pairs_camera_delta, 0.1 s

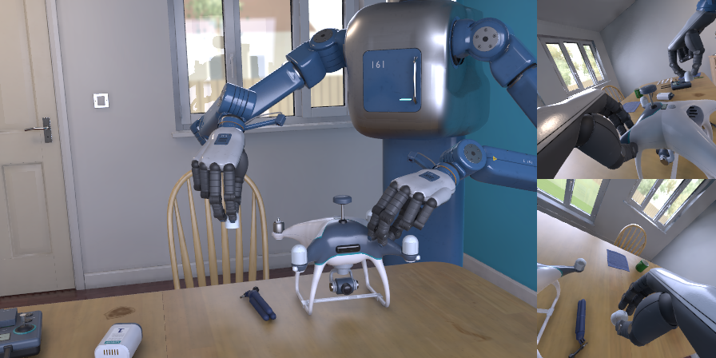R -88 75 1303, 2 99 16, -28 16 -95, 21, tips 21 44 177, 34 87 178, 9 86 178, -14 57 91, -31 56 83. L 253 128 1246, -48 88 3, 54 27 80, 26, tips 21 -42 176, 34 -92 178, 9 -86 178, -14 -60 82, -31 -58 74. Camera 1283, -4 -98 -18

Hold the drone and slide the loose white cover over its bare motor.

R: position x=+39 y=-24 z=+28 rotation rx=+0.9 ry=-0.4 rz=-0.7 grip=-3 thumb thumb_x=+0 thumb_y=+2 thumb_z=-1 index index_x=+0 index_y=-1 index_z=+0 middle middle_x=+0 middle_y=-1 middle_z=+0 ring ring_x=+0 ring_y=+0 ring_z=+1 little little_x=+1 little_y=+0 little_z=+1 | L: position x=+0 y=+3 z=+1 rotation rx=+0.0 ry=+0.0 rz=-0.2 grip=-15 thumb thumb_x=+0 thumb_y=-4 thumb_z=-1 index index_x=+0 index_y=+4 index_z=-1 middle middle_x=+0 middle_y=+3 middle_z=-1 ring ring_x=-1 ring_y=+0 ring_z=+0 little little_x=+1 little_y=+0 little_z=+0
